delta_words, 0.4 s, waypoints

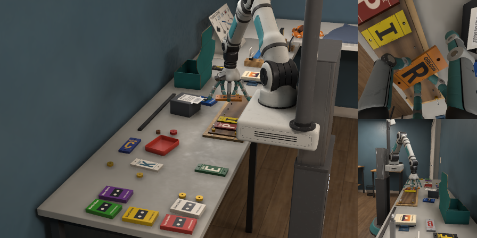R 233 977 2384, -1 100 0, 10 1 99, 52, tips 0 -35 147, 90 -30 145, 20 28 146, -19 28 145, -96 -31 143. Base. Camera 1078, 0 42 91, 100 1 0

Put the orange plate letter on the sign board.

R right 95 down 17 away 137 cw 13 close 15t500517493i500500500m499485495r500487496l496499497
